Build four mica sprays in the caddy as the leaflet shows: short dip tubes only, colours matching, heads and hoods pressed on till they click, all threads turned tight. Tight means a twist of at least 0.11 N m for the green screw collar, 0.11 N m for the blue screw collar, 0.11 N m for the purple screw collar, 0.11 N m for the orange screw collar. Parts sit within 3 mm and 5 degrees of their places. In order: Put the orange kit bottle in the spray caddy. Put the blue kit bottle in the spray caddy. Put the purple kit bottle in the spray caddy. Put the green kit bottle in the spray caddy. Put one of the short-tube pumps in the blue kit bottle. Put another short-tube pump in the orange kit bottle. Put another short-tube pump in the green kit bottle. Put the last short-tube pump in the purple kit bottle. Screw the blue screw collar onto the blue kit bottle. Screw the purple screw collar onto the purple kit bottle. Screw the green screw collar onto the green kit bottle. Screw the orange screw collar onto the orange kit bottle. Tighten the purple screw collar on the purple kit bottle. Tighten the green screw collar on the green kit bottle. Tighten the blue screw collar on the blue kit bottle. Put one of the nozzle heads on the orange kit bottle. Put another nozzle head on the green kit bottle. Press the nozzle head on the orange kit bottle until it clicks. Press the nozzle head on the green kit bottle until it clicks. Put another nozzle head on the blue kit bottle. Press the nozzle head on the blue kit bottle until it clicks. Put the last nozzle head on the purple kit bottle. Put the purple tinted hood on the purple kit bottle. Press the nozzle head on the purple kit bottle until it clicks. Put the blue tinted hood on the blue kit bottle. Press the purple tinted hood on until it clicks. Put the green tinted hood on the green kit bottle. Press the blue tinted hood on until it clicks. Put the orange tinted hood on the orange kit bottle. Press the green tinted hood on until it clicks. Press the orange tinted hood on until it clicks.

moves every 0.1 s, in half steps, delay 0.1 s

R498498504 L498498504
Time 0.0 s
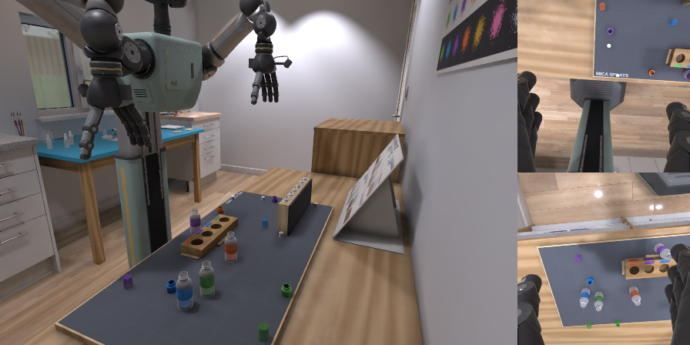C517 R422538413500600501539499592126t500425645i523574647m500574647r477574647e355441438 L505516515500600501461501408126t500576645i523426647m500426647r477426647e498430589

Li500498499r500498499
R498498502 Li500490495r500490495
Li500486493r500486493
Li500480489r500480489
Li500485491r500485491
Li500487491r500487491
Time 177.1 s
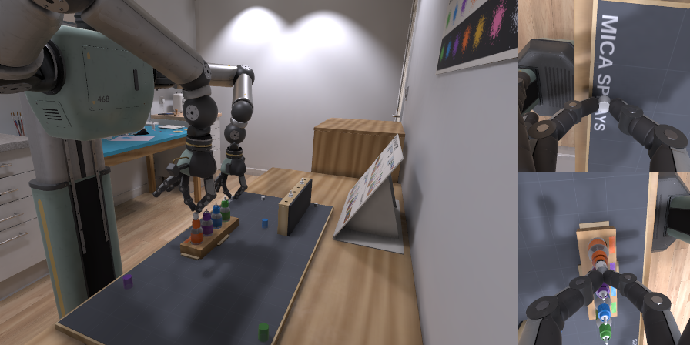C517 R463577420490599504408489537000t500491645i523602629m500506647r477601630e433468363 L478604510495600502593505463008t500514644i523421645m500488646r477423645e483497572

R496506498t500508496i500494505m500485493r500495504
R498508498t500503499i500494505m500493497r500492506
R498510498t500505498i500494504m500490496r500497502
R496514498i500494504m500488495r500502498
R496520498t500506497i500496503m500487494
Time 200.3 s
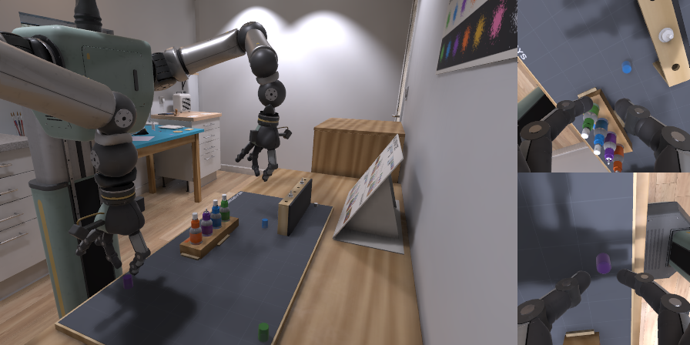C517 R433594383495600502407495538026t500477645i523602629m500521647r477602629e396486331 L510568466490599507547511412022t500521645i523397629m500481647r477397629e494465525

L608510570496560500500e503510512
L606512570496558500500e508522506
L608512570496558502500e510528495
L604514568496558502500e511534483
L598530566498558500500e515548475
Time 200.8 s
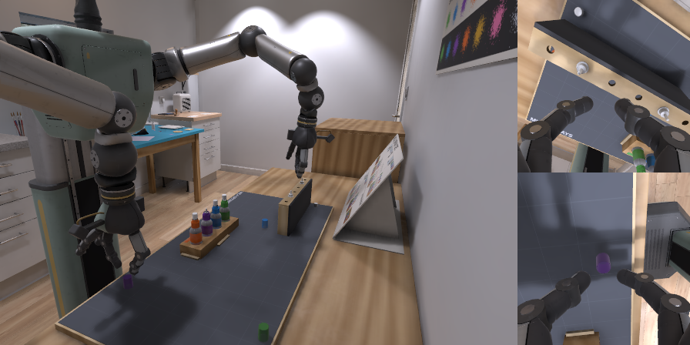C517 R433594383495600502407495538026t500477645i523602629m500521647r477602629e396486331 L538571483490599507499507400022t500521645i523397629m500481647r477397629e495468527

L590546563498554500500e516562467
L561576547498540500500e516578467
L532596530498524500500e513584475
L509586516e509572485
L494558506500504498500e504546494
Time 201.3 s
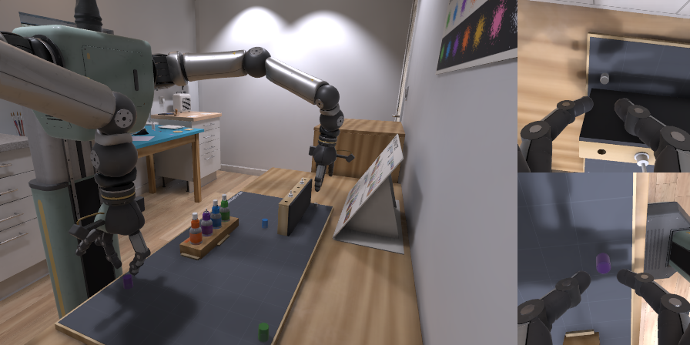C517 R434594383495600502407495538026t500477645i523602629m500521647r477602629e396486331 L555590496491599508463504407022t500521645i523397629m500481647r477397629e499485521

L492528502e500526496
L494508498e500512492
hold
hold
hold
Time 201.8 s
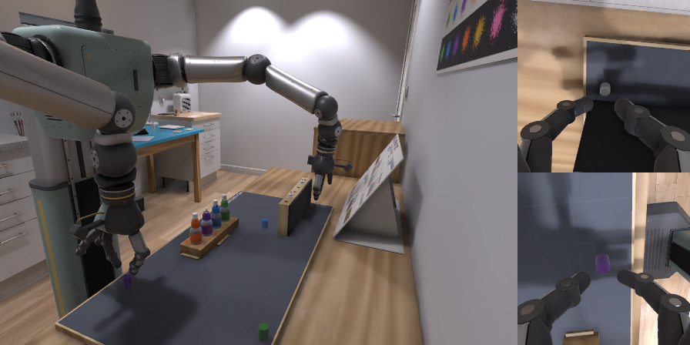C517 R433594383495600502407495538026t500477645i523602629m500521647r477602629e396486331 L555596496492599508462505408022t500521645i523397629m500481647r477397629e499491521

hold
L496498502
hold
hold
L496498500
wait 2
L496514502
L496530504502498500500
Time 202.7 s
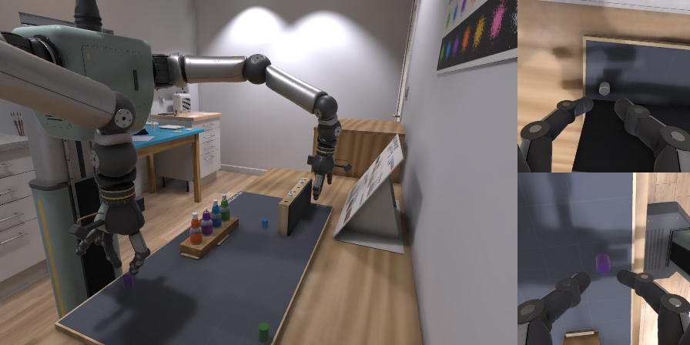C517 R433594383495600502407495538026t500477645i523602629m500521647r477602629e396486331 L555596496492599508462505408022t500521645i523397629m500481647r477397629e499491521

L494536504
L494532502
L496518502
L496504502
hold
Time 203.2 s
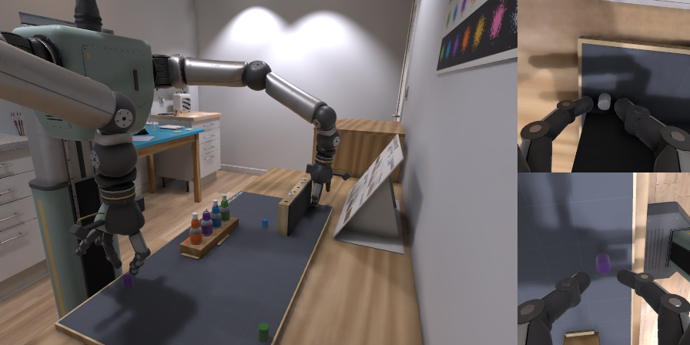C517 R434594383495600502407495538026t500477645i523602629m500521647r477602629e396486331 L554604497492599509463506407022t500521645i523397629m500481647r477397629e499496519

hold
Lt500499500m500502500
L498500500t500496500m500505500
Lm500506500
L496502502t500496500m500506500
L496500502t500496500m500506500
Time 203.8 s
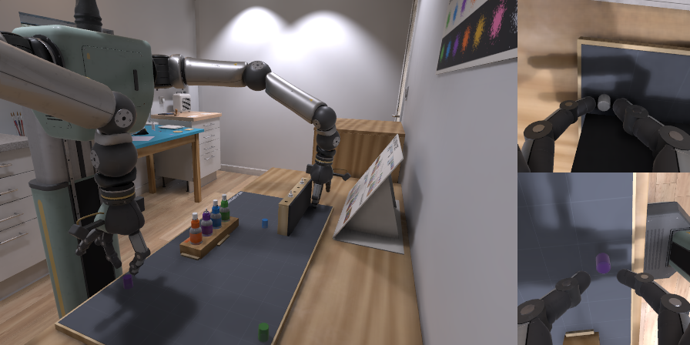C517 R433594383495600502407495538026t500477645i523602629m500521647r477602629e396486331 L554604497492599509463506407014t500518645i523397629m500486647r477397629e499496519

L498494502t500496500m500506499
L500478502t500498500m500501499
L502456500t500498499i500501501m500506497
L502434498t500495497i500504504m500510495r500503503
L502418498t500492496i500506505m500514494r500507506
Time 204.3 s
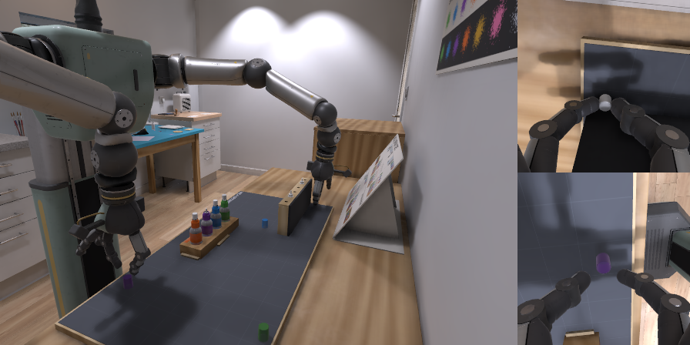C517 R434594383495600502407494538026t500477645i523602629m500521647r477602629e396486331 L555599497492599509463506407010t500516645i523397629m500488647r477397629e499493520

L500410494500498500500t500492497i500507506
L491412488500492500500i500508506m500512495r500507505
L466424472498480500500i500506504r500506505
L441438455498470498500i500505503r500507505
L421460444500460498500i500506504r500507504
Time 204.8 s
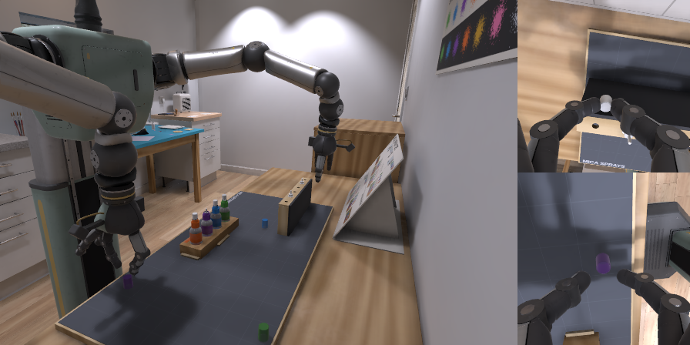C517 R433594383495600502407495538026t500477645i523602629m500521647r477602629e396486331 L553577493492599508470505405008t500516644i523408638m500490646r477406636e498479524

L408478435500454498500i500507504r500506504e495482518
L400492430498450500500r500505503e497488510
L400496428498448500500r500506503e496486502
L398500430498448500500i500504502r500503502e498490494
L398498430498448500500i500504502r500503501e501502488
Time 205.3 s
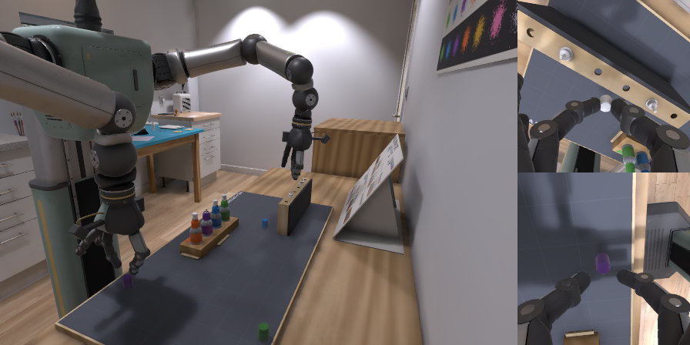C517 R433594383495600502407495538026t500477645i523602629m500521647r477602629e396486331 L528571474492600504513505401008t500515644i523416643m500490646r477415642e496473530

L396498428498448502500r500503501e505512482
L396498428498448502500i500503501r500502501e504508472
L398500430498448502500r500503501e502498462
L398500430498448502500e501500454
L398498430498448504500e501508446
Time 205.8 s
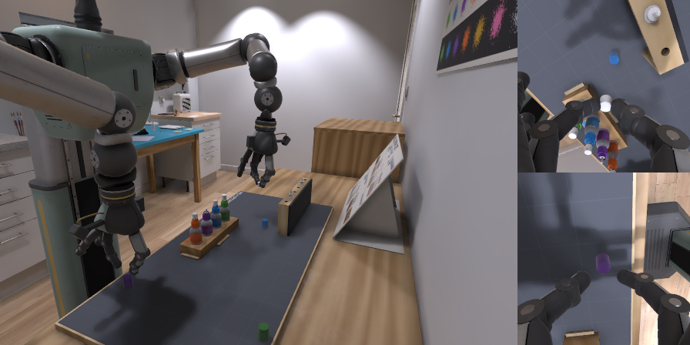C517 R433594383495600502407495538026t500477645i523602629m500521647r477602629e396486331 L500571454492600499558503418008t500515644i523421645m500490646r477419644e497474524

L398500430498448504500
L402504434498450504500
L410508439498454504500
L433514456498466504500
L456518472498478504500
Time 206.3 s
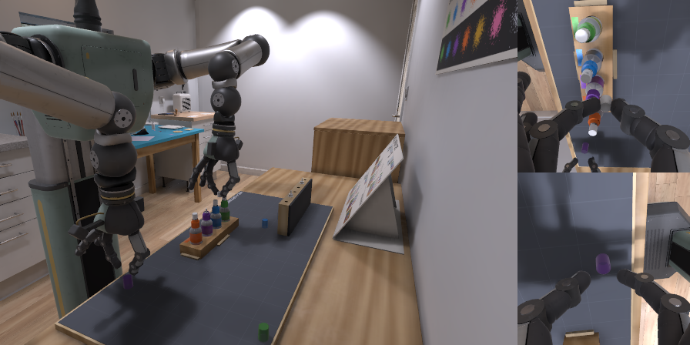C517 R433594383495600502407495538026t500477645i523602629m500521647r477602629e397486331 L474572435492599494588504453008t500515644i523421645m500490646r477421645e496478508

L481510491498490502500
L494502500
hold
L500498502500500500500
R498500502 L498500502
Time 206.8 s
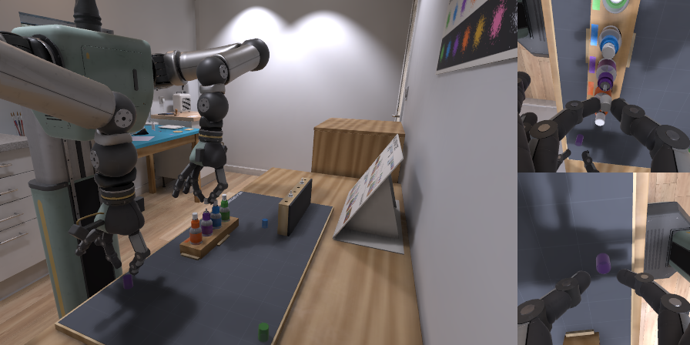C517 R433594383495600502407495537026t500477645i523602629m500521647r477602629e397486332 L468575431491599492592505462008t500515644i523421645m500490646r477421645e496481503

R498514502498500498500 L496510504
R496528504 L496520508
R496534504e506536500 L498524508
R498532504e498542496 L500524504
R498520502 L498514502t500492497i500501500m500511496r500501500
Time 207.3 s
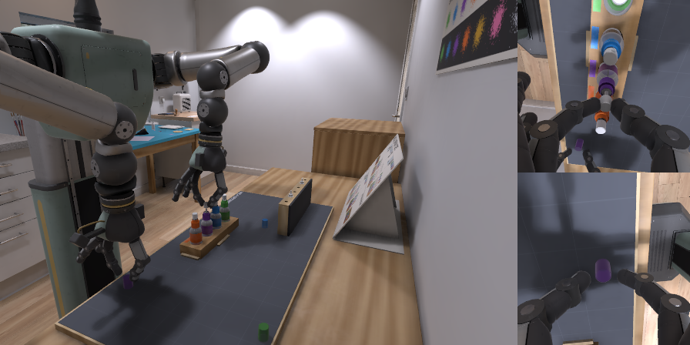C517 R433600383496600501407495537026t500477645i523602629m500521647r477602629e397492331 L468579432491599492592506462008t500515644i523421645m500490646r477421645e496484503

hold
hold
hold
hold
R500498504t500502500m500498500 Lt500494498m500509497
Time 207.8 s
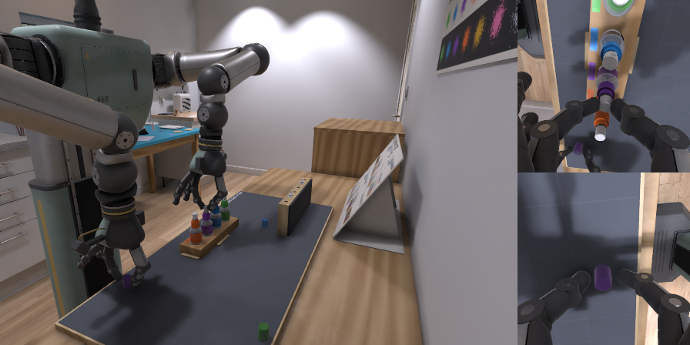C517 R433602383496600501407496537026t500477645i523602629m500521647r477602629e397493331 L468580432491599492592506462008t500515644i523422645m500490646r477423645e496484503

Rt500505500m500495500 L500498502t500498499m500503499
R500500504m500495500 L498496502t500501500m500499500
Rt500505500m500495500 L498494502
Rt500505500m500495500 L498492502t500501500
Rt500505500m500495500 L500490502t500501500m500499500
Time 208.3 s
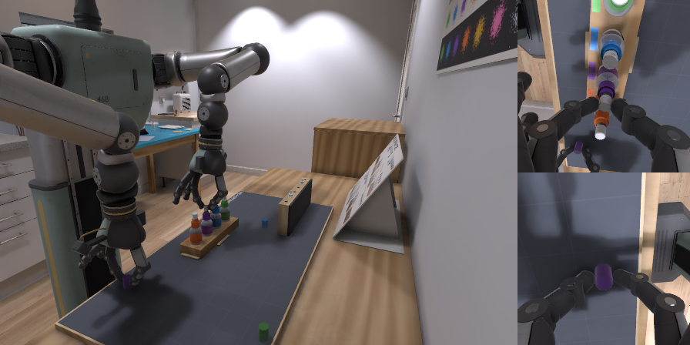C517 R433602383496600501407496537017t500482645i523602629m500516647r477602629e398493331 L468580432491599492592506462011t500516644i523422645m500488647r477423645e496484503

Rt500501500m500497499 Lt500504500i500497499m500496500r500497499
Rt500504498i500498502m500492496r500498502 Lt500504500
Rt500507496i500495504m500487494r500495504 Lt500503500i500492496m500496500r500492496
Rt500508496i500494505r500494505 Li500487493m500497500r500486492
Rt500509497i500494505m500488496r500494505 Lt500500501i500486492r500484490
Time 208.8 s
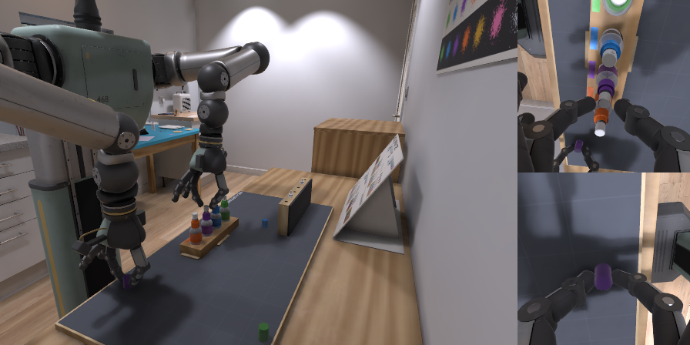C517 R433602383496600501407496537013t500483645i523600631m500514646r477599632e398493331 L468579432491599492592506462019t500520644i523417643m500484647r477417643e496483503

Ri500494505r500494505 Li500487491r500485490
Ri500493505r500493505 Li500489492r500489492
Ri500493504m500487495r500493504 L498498504i500492493
Ri500493504r500493504
Ri500493504r500493504 Lr500498498
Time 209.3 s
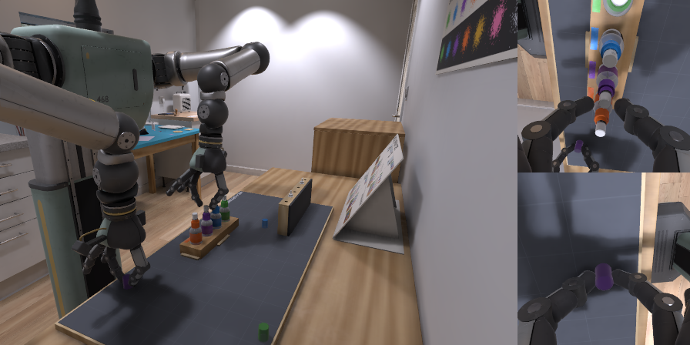C517 R433602383496600501407496537013t500484645i523590639m500515647r477589639e398493331 L468579432491599492592506462020t500520645i523399631m500482647r477399630e496483503

Ri500493504r500493504 Li500496496
Ri500493504r500493504 Li500496496r500499499
Ri500494503r500493503 L500492502504500500500t500496500m500504500
Ri500495503 L500480500510500501500t500494500m500505500
L500480498514500501500m500505500e486476463
